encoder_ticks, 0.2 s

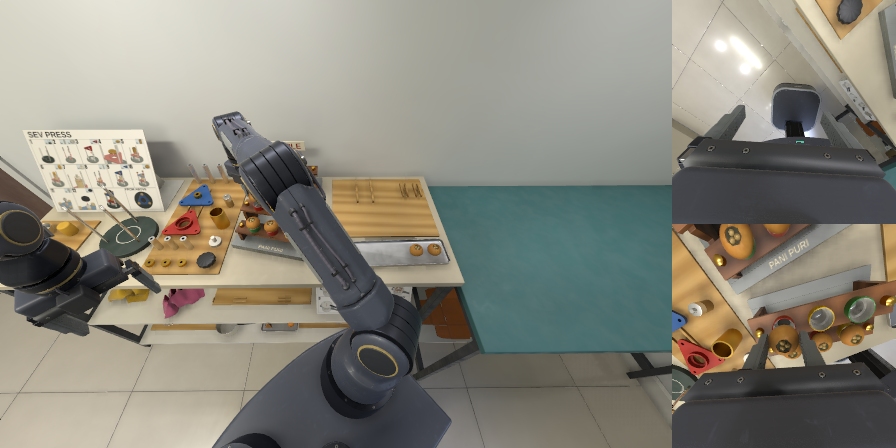R joints -20 55 -42 51 14 81 55, 626 -221 165, -1 0 -100, -89 -45 1, 43. L joints -22 16 -2 96 -19 77 26, 420 149 250, 0 0 -100, 0 -100 0, 110. Torso joints 538. Base. Head -41 50. Camera 32 -50 687, 48 -42 -77, -66 -75 0
1817,2679,1567,2623,2207,2965,2672,43,1795,2226,2024,3137,1835,2919,2342,110,538,0,0,2048,1581,2618

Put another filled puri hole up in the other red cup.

1821,2685,1570,2635,2208,2946,2668,42,1795,2226,2024,3137,1835,2919,2342,110,538,0,0,2048,1582,2618
